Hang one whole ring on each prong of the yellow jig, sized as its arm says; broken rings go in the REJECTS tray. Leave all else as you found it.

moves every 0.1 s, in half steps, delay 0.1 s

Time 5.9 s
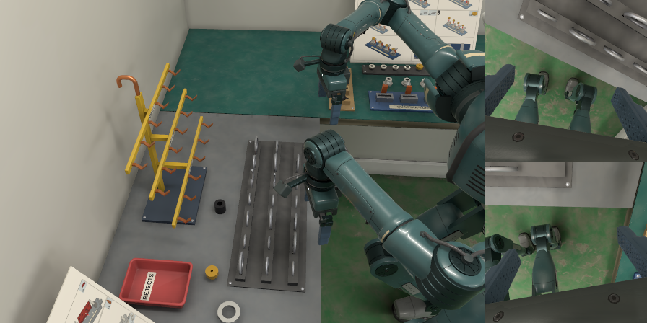C546 R548709501500600500485500599110e594664559 L530709407500600501486499599110e573665347

hold
R500496500 L500496500
R500486500e500486500 L500486500e500486500
R500472500e500470500 L500472500e500470500
R500458500e500458500 L500458500e500458500
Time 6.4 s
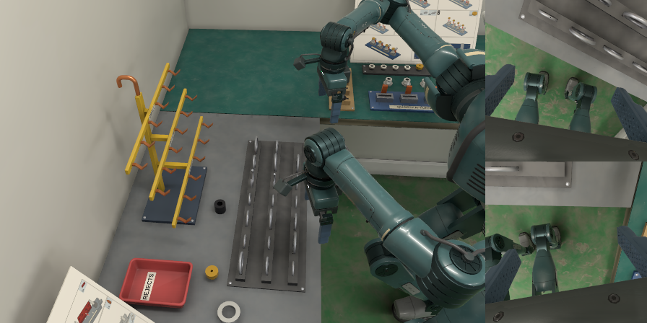C546 R548705501500600500485500599110e594661559 L530706407500600501486499599110e573662347

R500450500e500454500 L500450500e500454500
R500444500e498452498 L500444500e500450502
R500450500e500454500 L500450500e500452502
R500456500e500456500 L500456500e500456500
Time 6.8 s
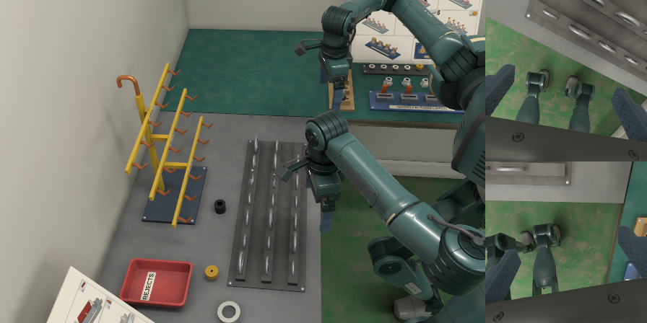C546 R548694501500600500485500599110e594651559 L530695407500600501486499599110e573652347

R500460500e500456500 L500460500e500458500
R500456500e500458500 L500456500e500458500
R500458500e500458500 L500458500e500458500
R500458500e500458500 L500458500e500456500
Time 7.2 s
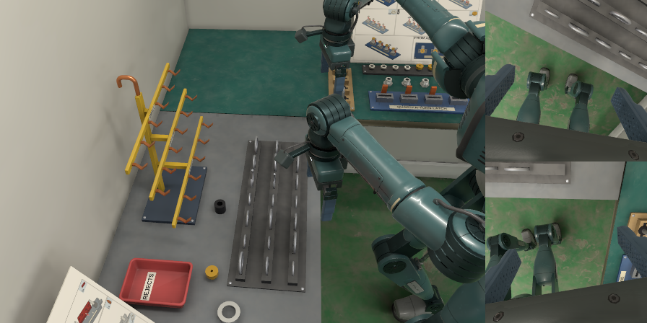C546 R548685501500600500485500599110e594642559 L530686407500600501486499599110e573643347

R500460500e500458500 L500460500e500458500
R500460500e500458500 L500458500e500460500
R500462500e500460500 L500462500e500460500
R500470500e500464502 L500470500e500464498
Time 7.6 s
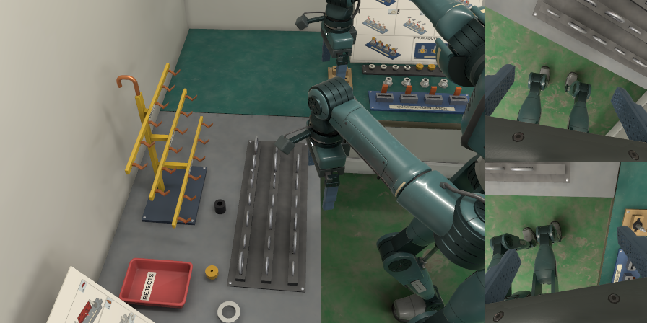C546 R548678501500600500485500599110e594636559 L530678407500600501486499599110e573636347

R500484500e500476502 L500484500e500478498
hold
hold
hold
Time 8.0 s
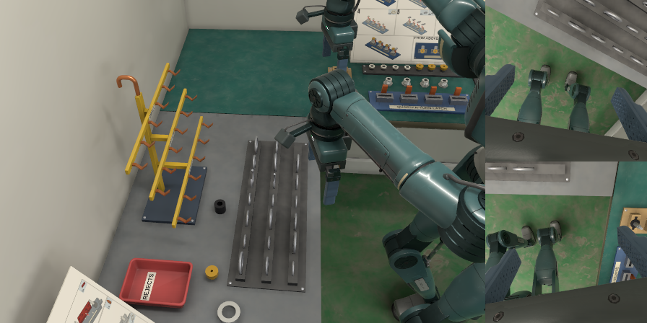C546 R548675501500600500485500599110e594630559 L530675407500600501486499599110e573631347

hold
hold
B505498496
B516492485
B530485471
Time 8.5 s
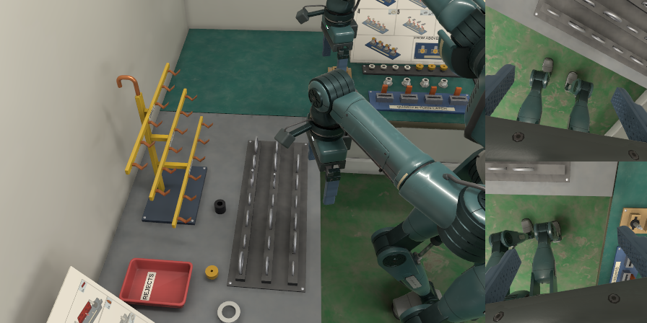C546 R548675502500600500485500599110e593630560 L529675407500600501486499599110e572631347

B542479460
B547476455
B545477457
B536482465
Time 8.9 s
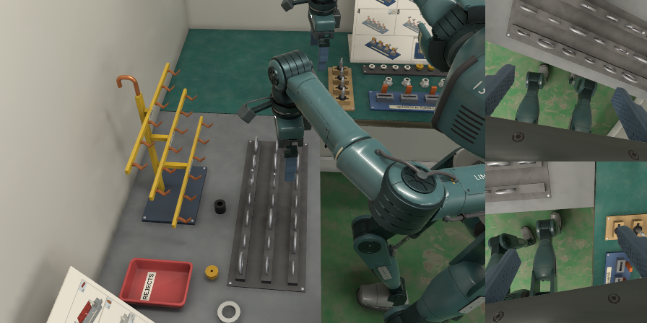C546 R537675520500600500497500600110e590630574 L507675429501600501498499600110e539631366

B522489478
hold
hold
hold
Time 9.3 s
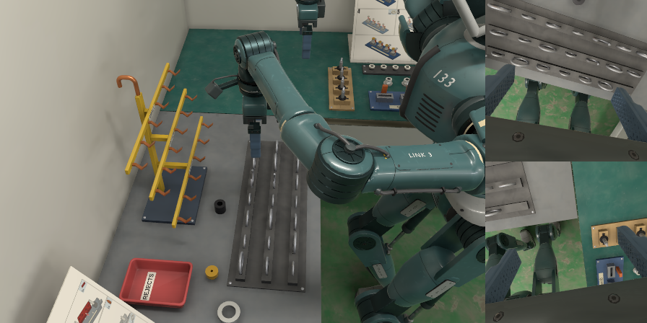C546 R533675529500600500503500600110e589630578 L498675440501600500504500600110e531631373

hold
hold
hold
hold
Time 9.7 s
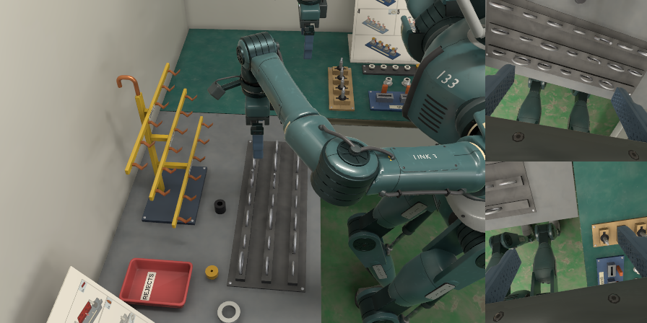C546 R534675529500600500503500600110e589630578 L499675439500600500504499600110e531631372

R493502493501502510500 L503502494500502514500
R486506484502502520500 L507506489501502526500
R481508476501504524500 L516508482502502532500
R477510469502504522500 L519508478504502535500
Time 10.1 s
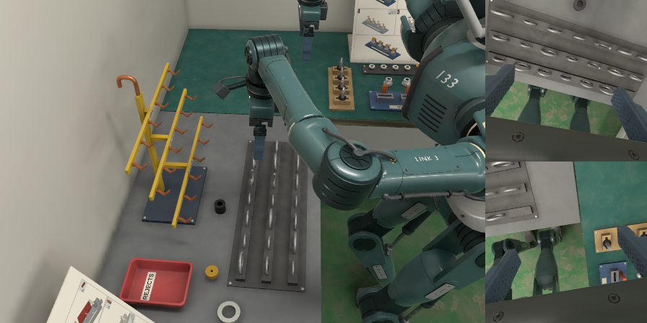C546 R532676526491600501504499600110e589631578 L500676437488599501504500600110e533631366

R474512467502504522500 L521508478504504535500
R474512467501502524500 L521508478502504532500
R474510467501502524500 L523508478502504532500
R475510469501504524500 L523508478502502532500
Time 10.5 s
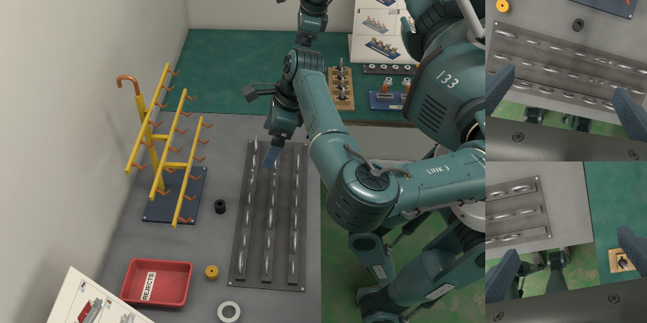C546 R527678520476597502506499600110e587630577 L504678433467594503507499600110e536631359

R475508469501504524500 L521508478502502532500
R477508471501502524500 L518506480502504532500
R481506476501502524500 L516504484502504532500
R484504482502504522500 L511502489503502530500
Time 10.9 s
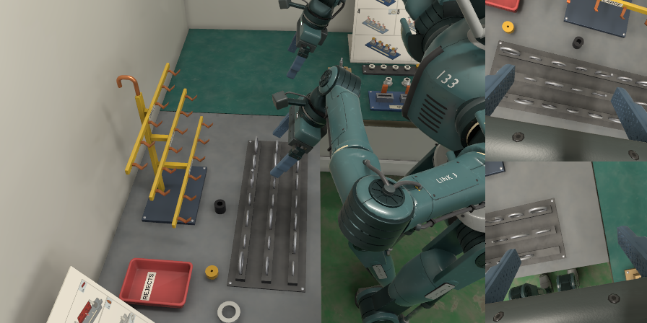C546 R522680514460591504509499600110e583629575 L508679429445583505509500600110e539631351

R491502491500502514500 L507500495502502518500
R496502498499500506500
L500500500500500502500
hold
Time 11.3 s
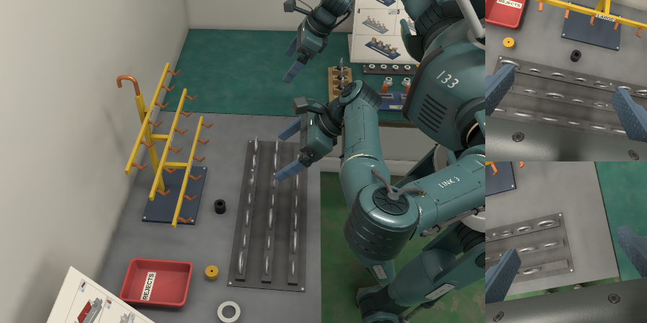C546 R520680511450586505510500599110e582629575 L510679427434574507511500599110e540632349

L500500500
L500504502500500498460
L502520514498500496460
L505542531499500492460
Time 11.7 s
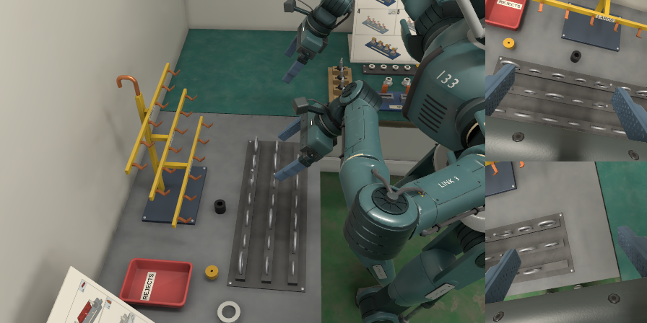C546 R520680511450587505510500599110e582629575 L510680427433574507510500599105e540633350

L507564549499500490460
L509578561499500490463
L513586566499500490500
L513588566499500490500
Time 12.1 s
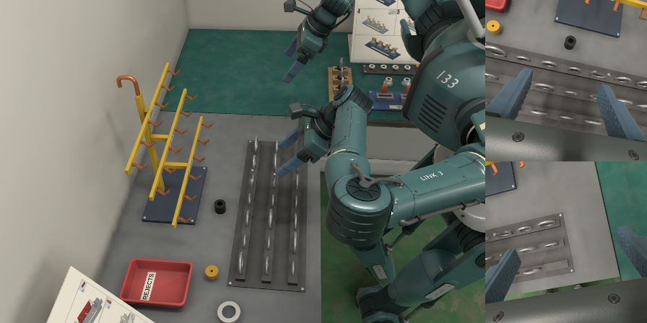C546 R520680511450587505510500599110e582629575 L511692437438578506510500599069e534638360

L511586566499500490500
L511586566501500490500
L511582564501500490500
L512578558499500490500
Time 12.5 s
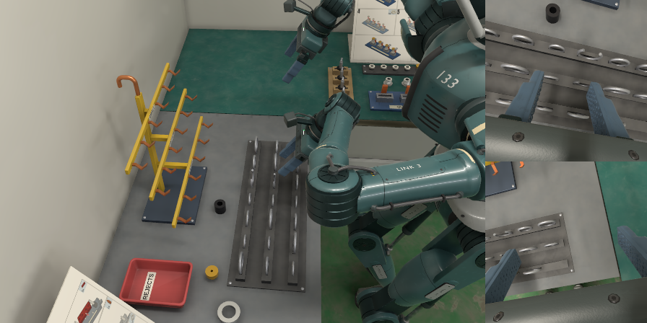C546 R520680511450587505510500599110e582629575 L513710450444583505510500600050e529649376

L509564547499500492500
L506548535499500492500
L504524521501502494500
hold
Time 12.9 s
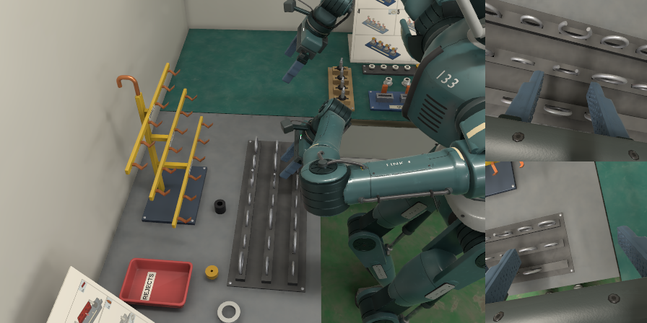C546 R520680512450587505510500599110e582629575 L515724461450586504509501600050e528658388

hold
hold
hold
L492506495
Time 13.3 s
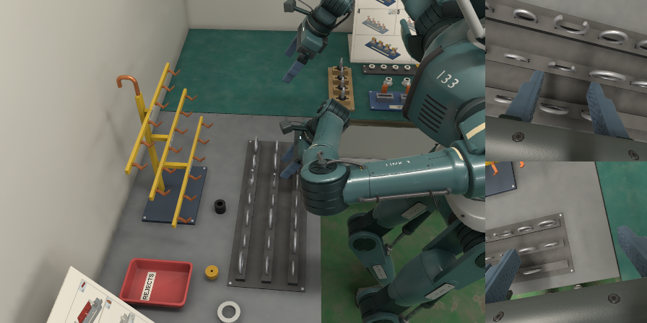C546 R520680511450587505510500599110e582629575 L515725462451587505510500599050e528658388

L485516492
L476532495
L474544501
L473546505
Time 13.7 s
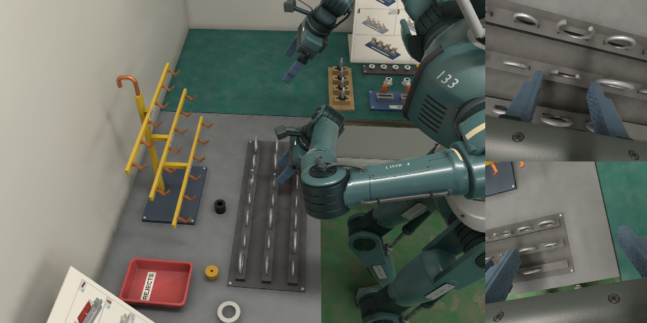C546 R520680511450587505510500599110e582629575 L511730461451587505510500599050e529660387

L475542503
L482528500
L490516499
hold
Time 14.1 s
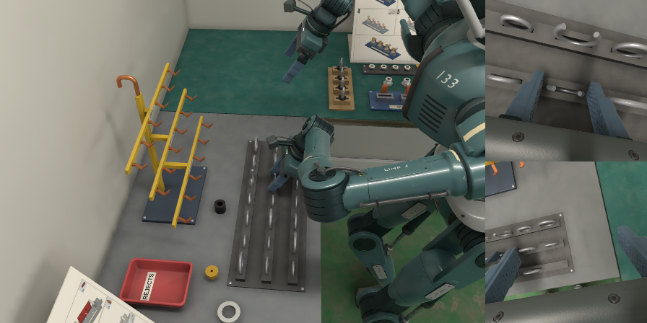C546 R520680512450587505510500599110e582629575 L507737461451587505510500599050e529664389

hold
hold
L500500500500500500485
hold
hold
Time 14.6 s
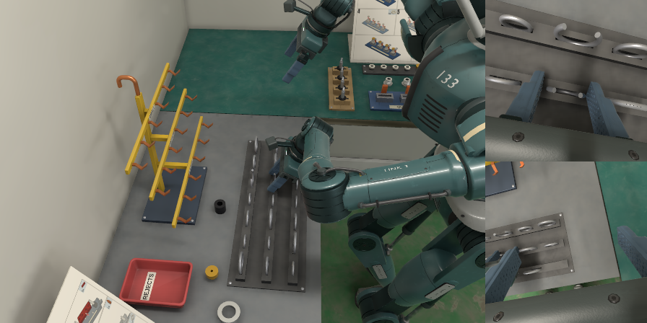C546 R520680511450587505510500599110e582629575 L507738461451587505510500599045e529664389

hold
L500492500
L500478500
L500456498
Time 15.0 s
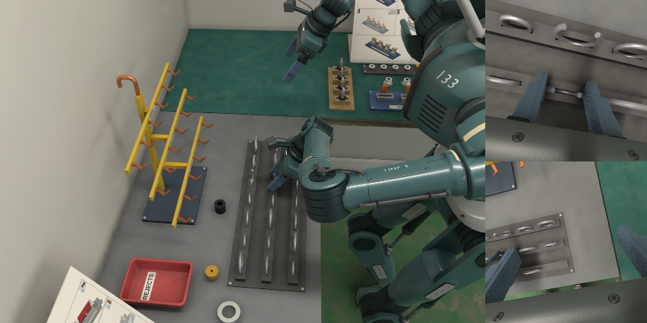C546 R520680511450587505510500599110e582629575 L507737461451587505510500599041e529664389

L498434496
L488426479
L475432451
L464452426
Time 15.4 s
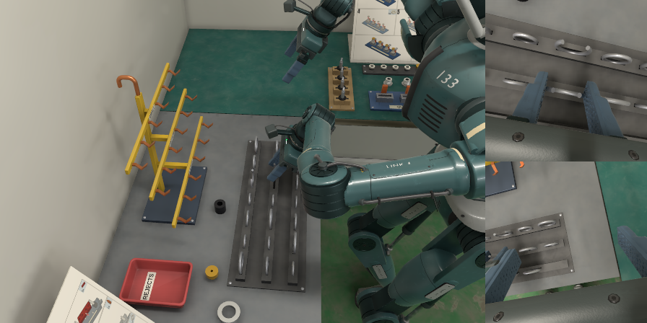C546 R520680512450587505510500599110e582629575 L505724458451587505510500599041e528654381

L458478411
L454494404
L453500402
L455500402
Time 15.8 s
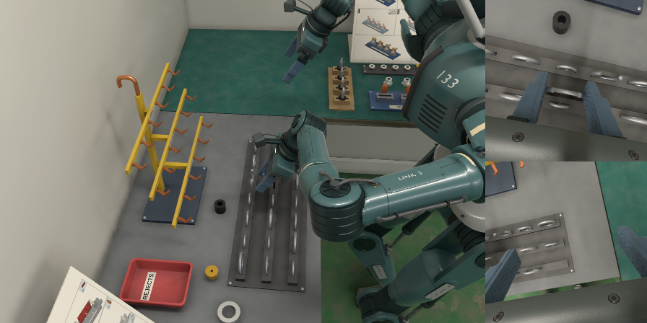C546 R520680511450587505510500600110e582629575 L497719439451587505510500599041e532650363

L455500402498498500500
L455500402
L453500402
L455500402
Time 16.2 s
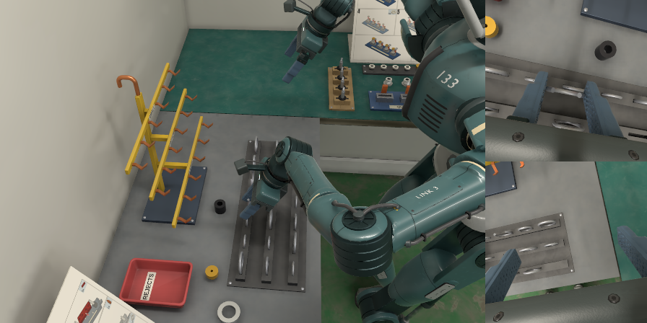C546 R520680512450587505510500599110e582629575 L489719421451587505510500600041e538649351

L455500402500500502500
L453500402
L450500404
L443500415
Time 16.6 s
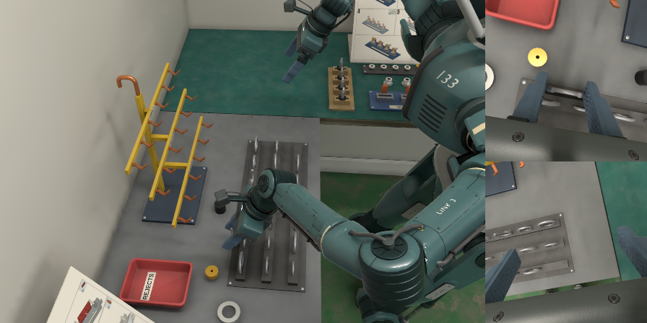C546 R520680511450587505510500599110e582629575 L479719400450587505510500600041e546648339

L431502430
L429502452
L439502473
L457502487
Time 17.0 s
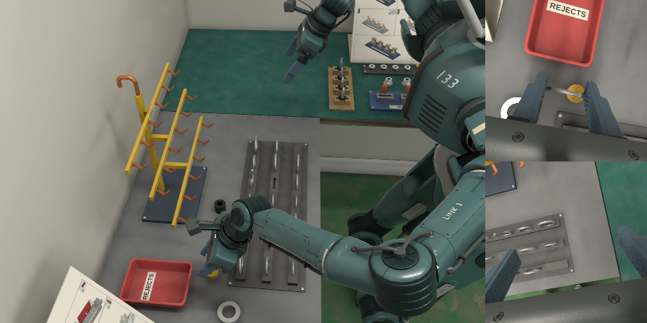C546 R520680511450587505510500599110e582629575 L464719384450587505510500600041e547649339

L480500498
L496500500
hold
hold
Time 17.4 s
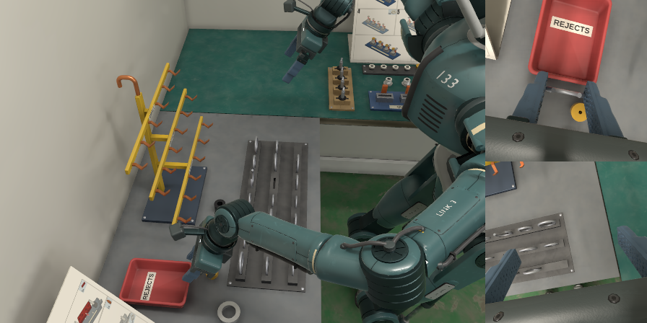C546 R520680511450587505510500599110e582629575 L460719383450587505510500600041e546649340

hold
L475512505499500494500
L449524508499500490500
L432540512499500488500
L433552508497500490500
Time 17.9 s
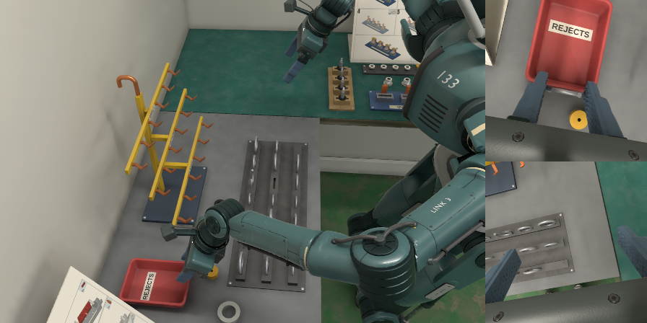C546 R520680512450587505510500599110e582629575 L453723384455589505510500600041e539652349

L449562506497500488500
L467564504497500488500
L486550502499498492500
L496532502500500498510
